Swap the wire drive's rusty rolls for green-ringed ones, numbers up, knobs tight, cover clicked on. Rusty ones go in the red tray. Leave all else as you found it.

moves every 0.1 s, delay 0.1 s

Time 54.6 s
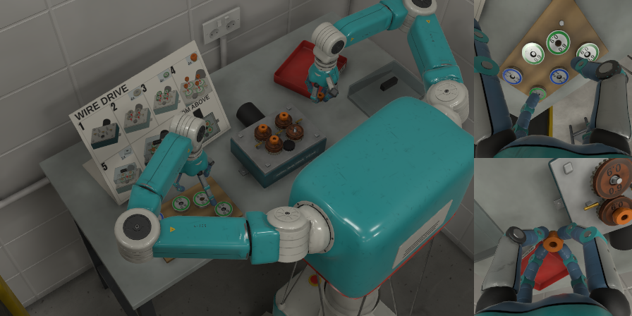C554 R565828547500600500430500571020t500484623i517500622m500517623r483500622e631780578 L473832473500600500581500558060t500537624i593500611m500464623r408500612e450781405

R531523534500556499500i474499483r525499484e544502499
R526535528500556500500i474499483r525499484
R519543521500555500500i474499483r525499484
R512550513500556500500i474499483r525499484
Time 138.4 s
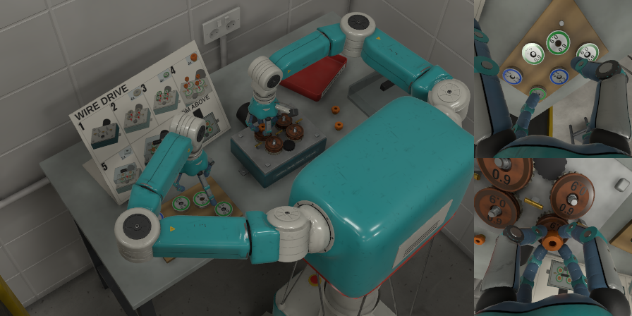C554 R520837522500600500402500482026t500480623i519500623m500519623r480500623e582784560 L473832473500600500581500558060t500537624i593500611m500464623r408500612e450781405

R501499500500558500500r495500500
R501499499500560500500r497500500
R500499499500560500500
R500499499500560500500
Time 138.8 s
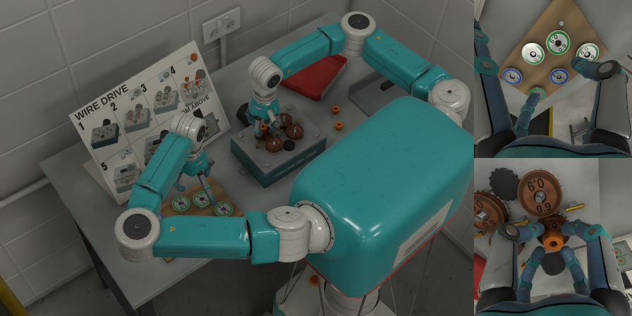C554 R520837522500600500422500562035t500476623i524500623m500524623r475500623e582783560 L473832473500600500581500558060t500537624i593500611m500464623r408500612e450781405

R501499500500558500500
R501498500500559500500
R500498500500559500500
R500498499500559500500
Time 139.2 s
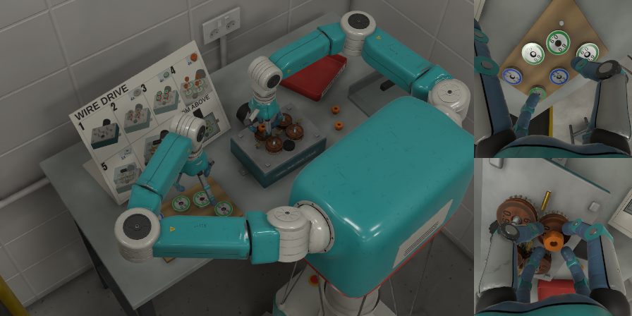C554 R520837522501600500496500600036t500476623i524500623m500525623r475500623e582783559 L473832473500600500581500558060t500537624i593500611m500464623r408500612e450781405

R501499499500560500500
R501499499500559500500
R501499500500560500500
R501498500500560500500
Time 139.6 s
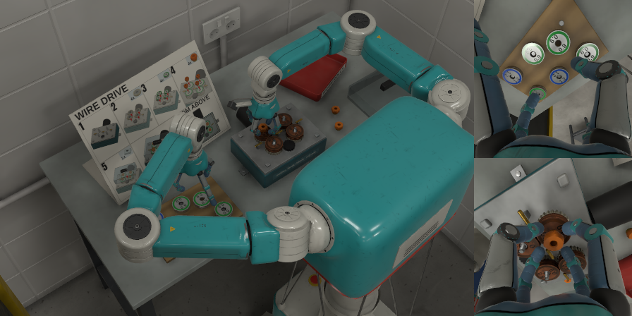C554 R520837522500600500574500567036t500476623i524500623m500525623r475500623e582782560 L473832473500600500581500558060t500537624i593500611m500464623r408500612e450781405

R501499499500559500500
R500499499500559500500
R500499499500559500500
R500498499500559500500
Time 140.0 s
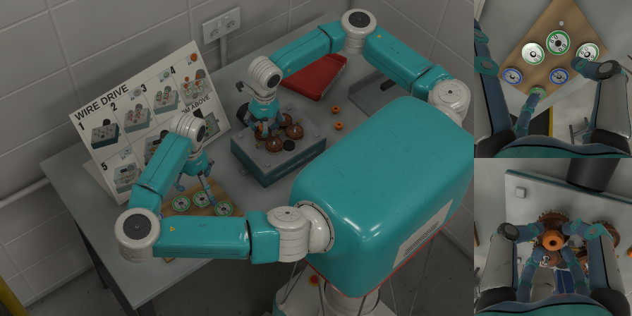C554 R520837522500600500599500486036t500476623i524500623m500525623r475500623e583781560 L473832473500600500581500558060t500537624i593500611m500464623r408500612e450781405

R501498499500558500500
R501498499500559500500
R501499500500560500500
R500499500500560500500
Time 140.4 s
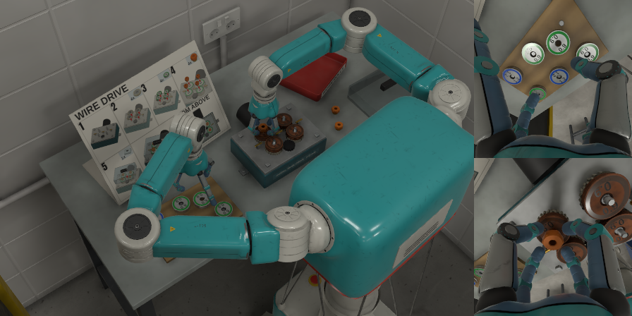C554 R520837522500600500553500415036t500476623i524500623m500525623r475500623e583779560 L473832473500600500581500558060t500537624i593500611m500464623r408500612e450781405

R501499499499559500500
R501499499499555500500
R501498499500535500500
R500498499
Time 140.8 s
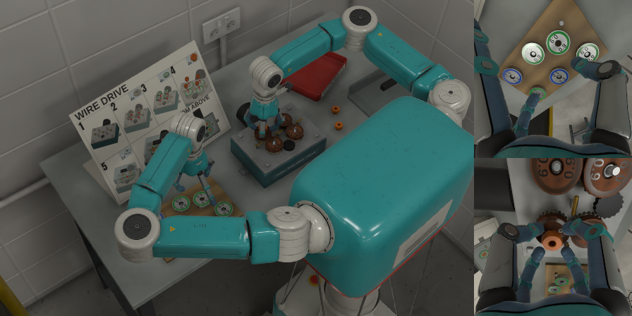C554 R520837522500600500475500403036t500476623i524500623m500525623r475500623e583778560 L473832473500600500581500558060t500537624i593500611m500464623r408500612e450781405

hold
R500499500500500500500
Rt500505500i495500500m500495500r505500500
R501499499500499500500t500506500i494500500m500494500
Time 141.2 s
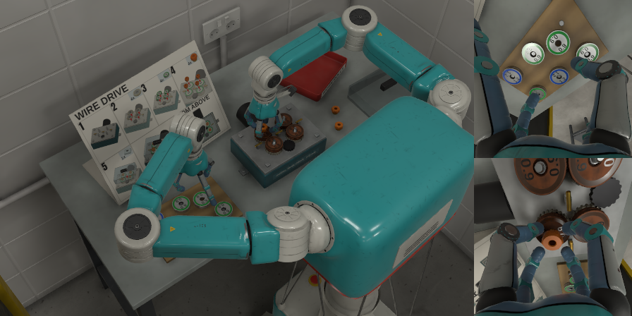C554 R520837522499600500470500405035t500476623i524500623m500525623r475500623e583778559 L473832473500600500581500558060t500537624i593500611m500464623r408500612e450781405

R501499499500496500500t500506500i494500500m500494500r505500500
R501499499500488500500t500506500i494500500m500494500r506500500
R501498499500477500500t500500499i494500500m500494500r506500500
R500498499500461500500t500500499i498500499m500496499r503500499
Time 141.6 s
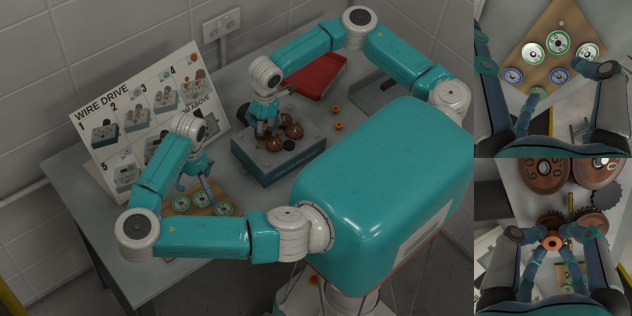C554 R520837522500600500483500402024t500481624i518500624m500518624r481500624e583779560 L473832473500600500581500558060t500537624i593500611m500464623r408500612e450781405

R500499499500448500500t500510495i488500494m500488494r511500494
R500499500500442500500t500518491i478500486m500479487r521500487
R501498500500441501500t500523488i470500480m500472481r528500482
R500498499501441501500r527500483
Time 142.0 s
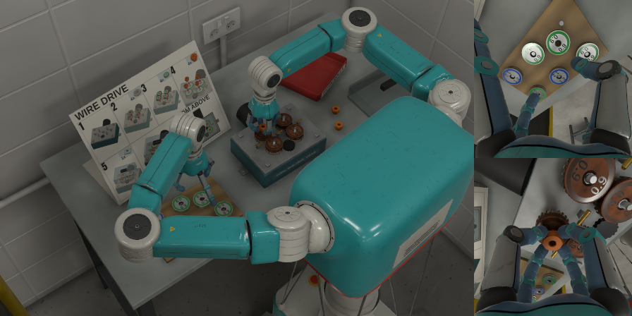C554 R520837522500600499555499416020t500483623i517500623m500516623r483500623e583780560 L473832473500600500581500558060t500537624i593500611m500464623r408500612e450781405

R500498499501441501500
R500498499500442500500i472500482
R500498499500441500500
R500498499500440500500
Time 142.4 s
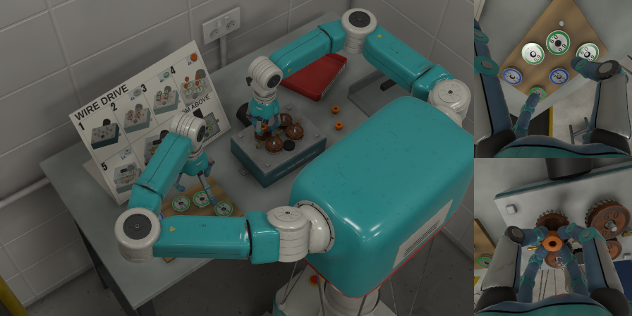C554 R520837523501600500599499488020t500483623i517500623m500516623r483500622e583781560 L473832473500600500581500558060t500537624i593500611m500464623r408500612e450781405

R500498499500440501500
R500498499500441501500
R500498499500441500500
R500498498500441500500
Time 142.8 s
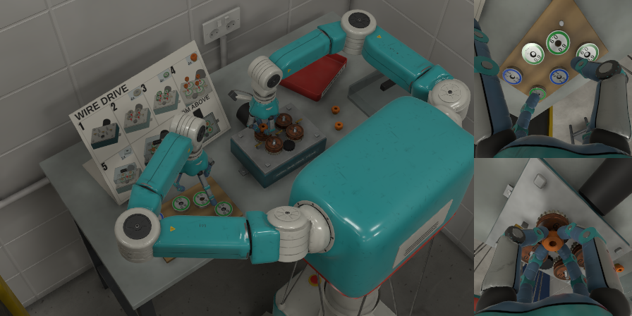C554 R520837523500600500573500568020t500483623i517500623m500516623r483500622e582782560 L473832473500600500581500558060t500537624i593500611m500464623r408500612e450781405

R500498498500441500500
R501498499500440501500
R501498498500440500500
R501498498500441500500
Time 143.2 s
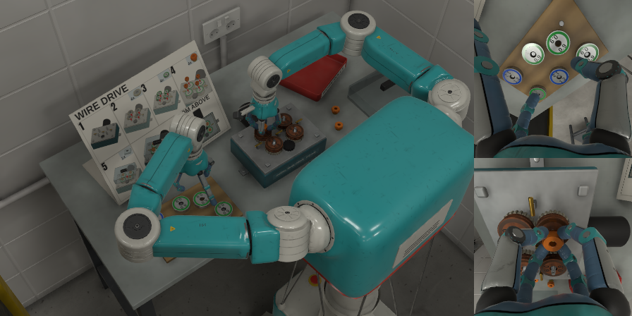C554 R520837523500600500495500600020t500483623i517500623m500516623r483500622e583783560 L473832473500600500581500558060t500537624i593500611m500464623r408500612e450781405

R501498498500441500500
R501498498500441500500
R501498498500441500500
R501498499500441500500
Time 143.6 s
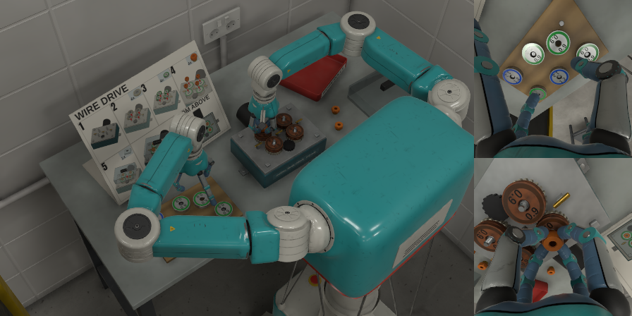C554 R520837523500600500420500560020t500483623i517500623m500516623r483500622e582784560 L473832474500600500581500558060t500537624i593500611m500464623r408500612e450781405

R501498499500440501500
R501498499500441501500
R501498499500445500500
R501497499501465500500
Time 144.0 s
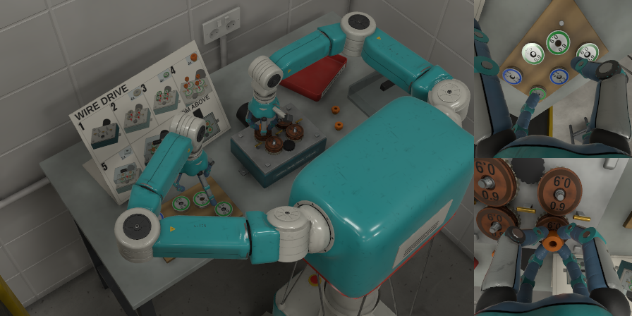C554 R520837522499600500402499479020t500483623i517500623m500516623r483500622e583784560 L473832473500600500581500558060t500537624i593500611m500464623r408500612e450781405

R501496499500487500500
hold
R501497499500500500500
hold
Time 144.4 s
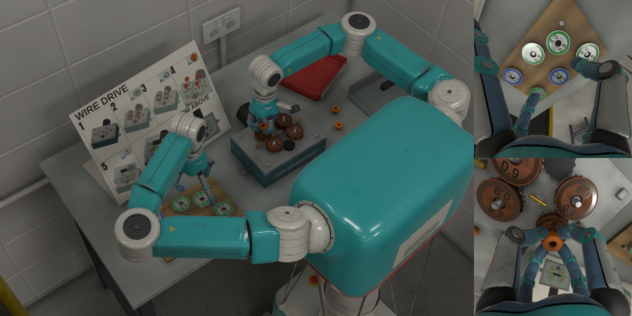C554 R520836522500600500409500458020t500483623i517500623m500516623r483500622e583784560 L473832473500600500581500558060t500537624i593500611m500464623r408500612e450781405

hold
R501487499500510500500
R504475501500521500500
R516474510500533500500t500520488i472499481m501472481r526499484
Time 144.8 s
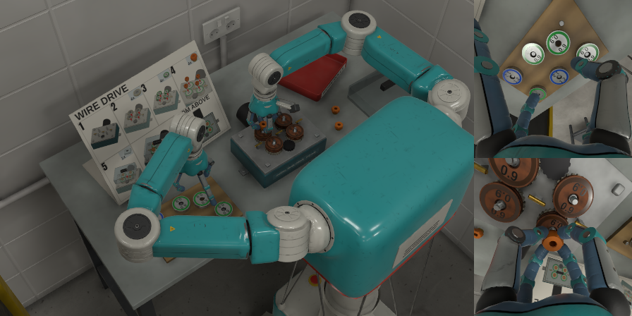C554 R520831523500600500404500472020t500483623i517500623m500516623r483500622e583781560 L473832473500600500581500558060t500537624i593500611m500464623r408500612e450781405

R529482518500542500500i472499481m501472481r526499484
R537490524500547500500i472499482m501473482r526499484
R541496525500548499500i472499482m501473482r526499484
R542499526500548499500i472499482m501473482r526499484
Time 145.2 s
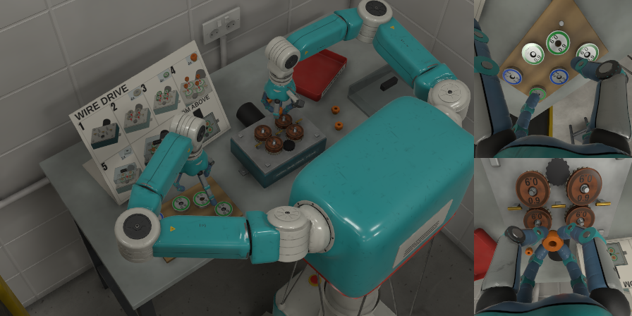C554 R535827532500600500407500537020t500483623i517500623m500516623r483500622e597777569 L473832473500600500581500558060t500537624i593500611m500464623r408500612e450781405

R542500527500548500500i472499482m501473482r526499484
R541505526499548500500i472499482m501473482r526499484
R539511525499548500500i472499482m501473482r526499484
R536520523500548499500i472499482m501473482r526499484
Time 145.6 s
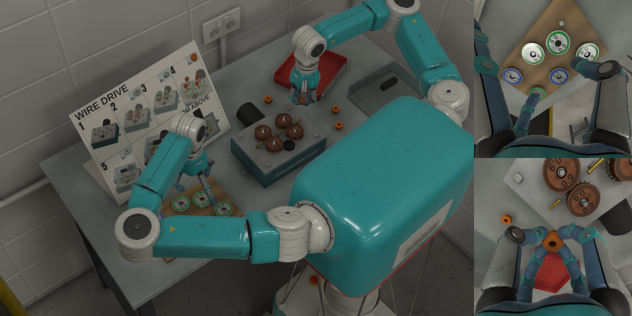C554 R552829543499600500453500588020t500483623i517500623m500516623r483500622e617778576 L473832473500600500581500558060t500537624i593500611m500464623r408500612e450781405

R532528520500548499500i472499482m501473482r526499484e537509507
R524536515500547499500i472499482m502473482r526499484e528511505
R518541511500548500500i472499482m502473482r526499484e520518503 Le500501501
R511544507500547500500i472499482m502473482r526498484e512525502
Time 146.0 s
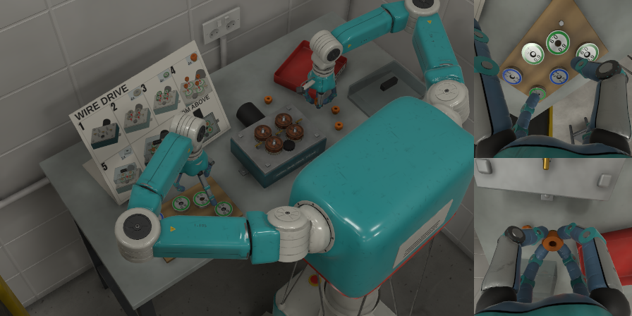C554 R563844550500600500522500598020t500483623i517500623m500516623r483500622e630783578 L473832473500600500581500558060t500537624i593500611m500464623r408500612e450781405

R507545505500547500500i472498482m502473482r526498484e504526500
R503538502500544500500i472498482m502473482r526498484
R501527500501538500500i472498482m502473482r526498484
R500515499501523500500i472498482m502473482r526498484
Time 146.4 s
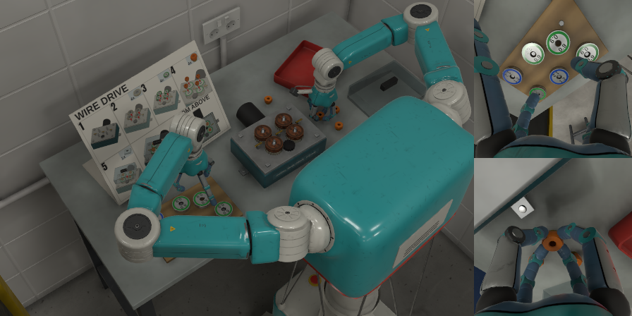C554 R565861551501600500576500565020t500483623i517500623m500516623r483500622e631793578 L473832473500600500581500558060t500537624i593500611m500464623r408500612e450781405

R501507499i472498482m502473482r526498484
Ri472498482m502473482r526498484
Ri472498481m502472481r526498484
R501500500500500500500i472498481m502472481r526498484
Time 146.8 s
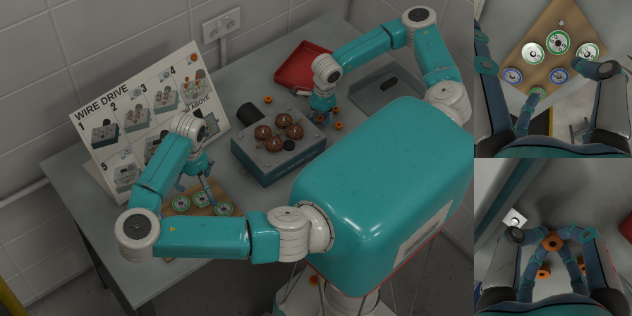C554 R565863551500600500580500559020t500483623i517500623m500516623r483500622e631794578 L473832473500600500581500558060t500537624i593500611m500464623r408500612e450781405

Ri472498481m502473481r526498484
Rt500516492i478498487m502478487r520498489
Rt500506498i492499497m501492497r507499497
Rt500499500i501500500m500501500r499500500
Rt500498500i502500500m500502500r498500500
Rt500497500i503500500m500503500r497500500
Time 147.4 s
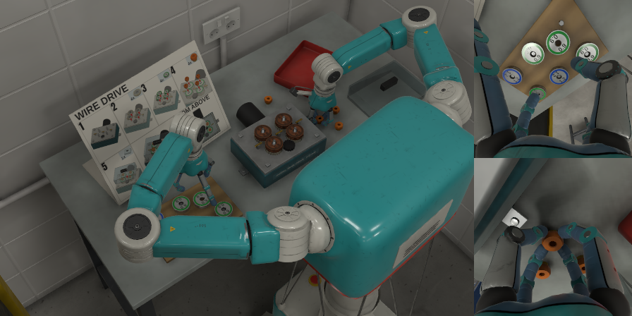C554 R565863551500600500581500559024t500481624i519500623m500518623r481500623e631794578 L473832473500600500581500558060t500537624i593500611m500464623r408500612e450781405

Rt500496500i503500500m500504500r496500500
Rt500494499i506500500m500507500r494500500
R500498499t500496500m500505500
Rt500498500
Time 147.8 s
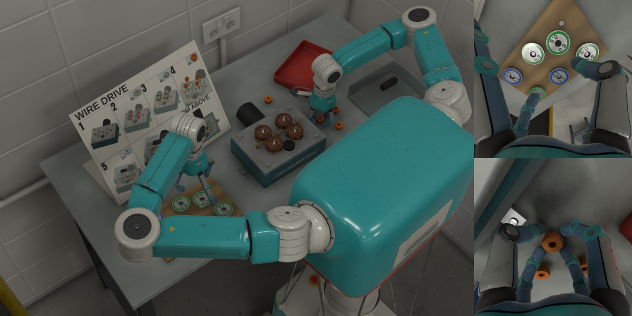C554 R565863551501600500580500559035t500475623i524500623m500524623r476500623e631794578 L473832473500600500581500558060t500537624i593500611m500464623r408500612e450781405

hold
Rm500501500
R500497500
R500494500
R501488499
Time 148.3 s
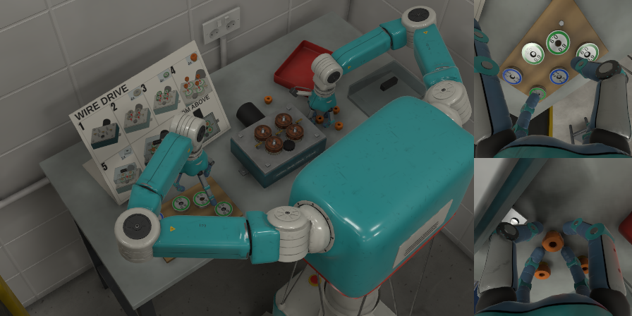C554 R565863551501600500580500559037t500475623i525500623m500525623r475500623e631794578 L473832473500600500581500558060t500537624i593500611m500464623r408500612e450781405

R501481499
R501473499
R500468499
R500466499
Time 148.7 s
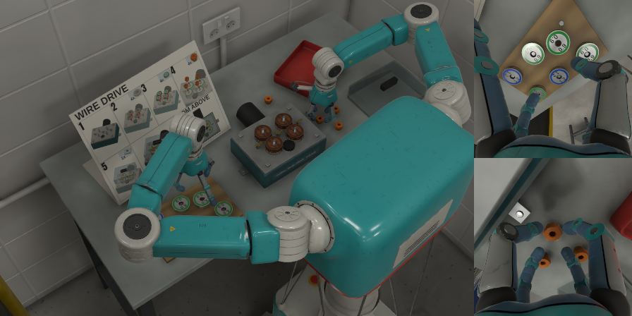C554 R565854551500600500580500559037t500475623i525500623m500525623r475500623e632789578 L473832473500600500581500558060t500537624i593500611m500464623r408500612e450781405

R500466500
R501473499
R501482499
R501491500
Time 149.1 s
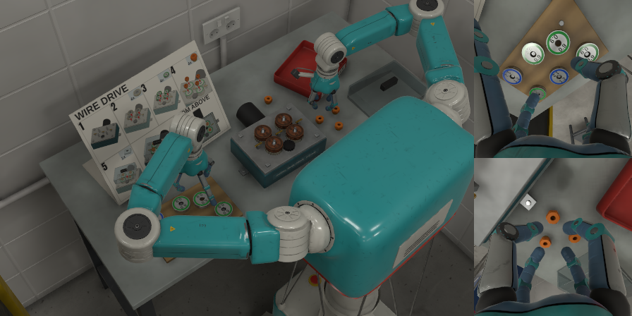C554 R565842551500600500580499559037t500475623i525500623m500525623r475500623e632783578 L473832473500600500581500558060t500537624i593500611m500464623r408500612e450781405

hold
hold
R500499499
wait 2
R500499500
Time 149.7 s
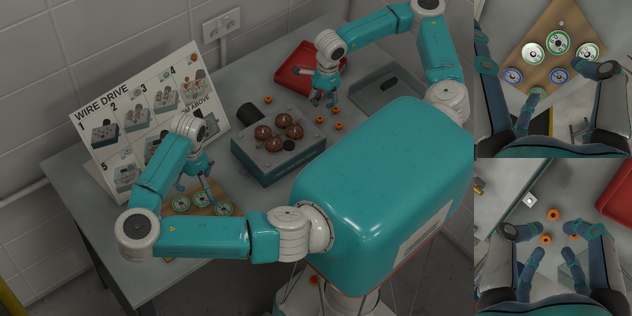C554 R565841551501600500580499559037t500475623i525500623m500525623r475500623e632783578 L473832473500600500581500558060t500537624i593500611m500464623r408500612e450781405

hold
hold
R500499499
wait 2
Rt500498501i504500501m500502501r496500502
Rt500486504i515500503m500514504r482500504
Rt500470504i540500502m500531504r458500501
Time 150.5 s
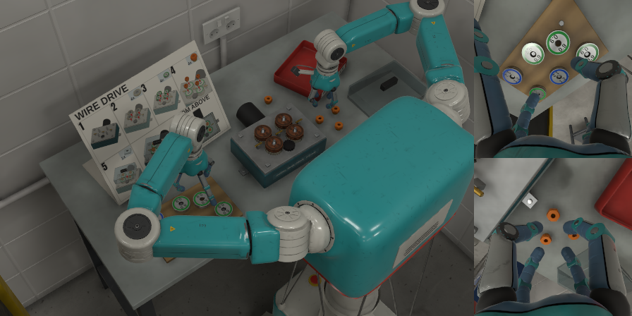C554 R565841551501600500580499559045t500470625i530500625m500529625r469500625e632783578 L473832473500600500581500558060t500537624i593500611m500464623r408500612e450781405

Rt500464500i556500492m500540500r442500489
Rt500467496i548500486m500534496r454500487
Ri529500487r474500488
Rt500491497i513500492r489500493
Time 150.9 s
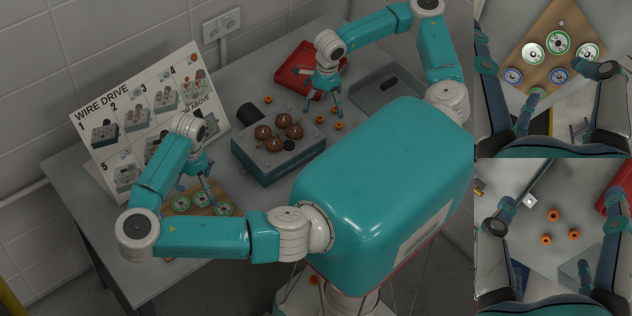C554 R565841551501600500580499559126t500430624i586500617m500569625r414500616e632783578 L473832473500600500581500558060t500537624i593500611m500464623r408500612e450781405

Ri511500492r490500492
Ri505500496
R501495500t500508500i505500495m500492500 L507496498
R500489499t500512500m500489500 L519491495500502501500
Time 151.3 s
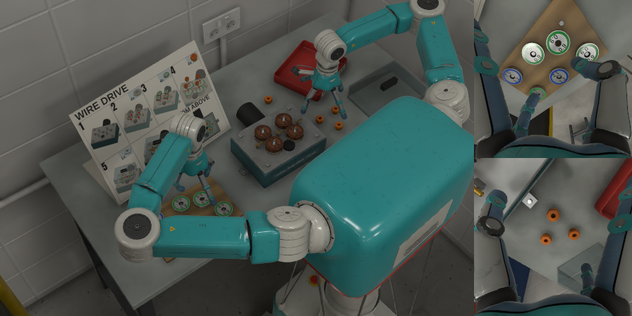C554 R565840551501600500580499559126t500430623i594500611m500570624r405500609e632782578 L474831473500600500581500558060t500537624i593500611m500464623r408500612e450781405

R498483496500501501500t500511500m500490500 L532497493500504501500
R495479491500502500500t500508499m500491499 L543512490500506500500
R491481486500503500500t500506499m500490499e485490498 L539531491500507500500
R487486482500504500500t500505500m500490500e479491497 L525548494500507500500
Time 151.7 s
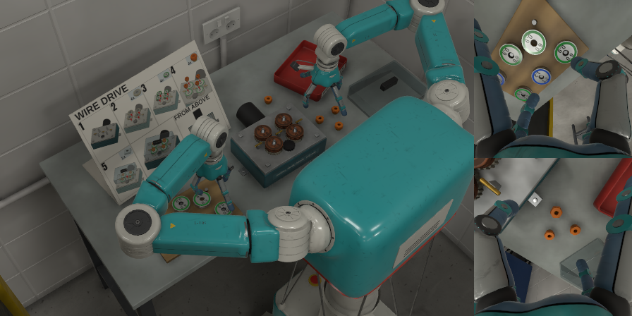C554 R562833548500600500582500557100t500443623i593500612m500556623r404500609e629779578 L489837470499600500586501552060t500537624i593500611m500464623r408500612e450784409

R485493480500505500500t500506500m500489500 L511549497500506500500
R484496478500505500500t500507500m500488500 L504537498500506500500
R484498478500505500500t500507500m500489500 L502522499500505500500
R484498478500505500500t500508500m500494500
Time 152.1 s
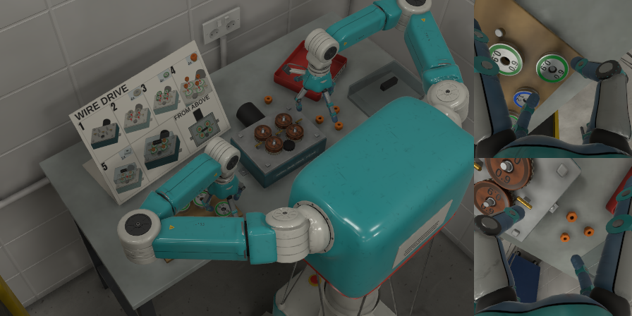C554 R556831539500600500586499551079t500451623i593500612m500543623r404500608e618777576 L492853469499600499590501544060t500537624i593500611m500464623r408500612e450794411

R484499478499505500500t500507500m500495500
R485499478500504500500t500507500m500496500 L500498499501500500500
R485499478500504500500
R484499478500505500500t500505500
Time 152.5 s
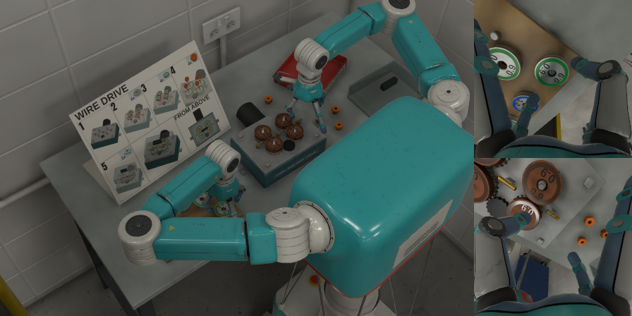C554 R548831530501600500589499545065t500459623i593500612m500538623r404500608e607778573 L492854469499600500590500544060t500537624i593500611m500464623r408500612e450794411

R485501480500505501500t500502500m500496499
R488504484500505501500t500509498i502500498m500486496r503500502
R493507489500504500500t500503500i504500497m500496499r500500501
R497507494500504500500t500500501m500504501r499500499
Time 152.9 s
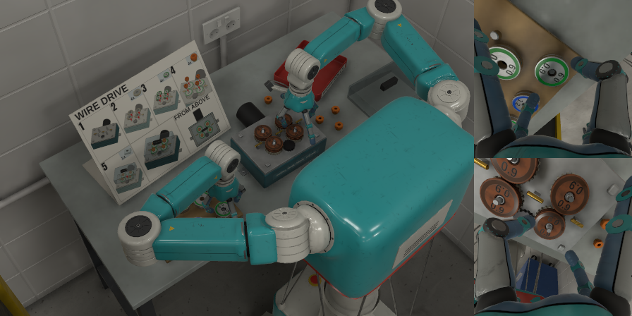C554 R543833524500600500592500539050t500466622i592500612m500529621r406500610e599779570 L492854469499600500590500544060t500537624i593500611m500464623r408500612e450794411

R499505498t500497501i503500497
Ri503500497
Ri503500497
R501499499i502500498
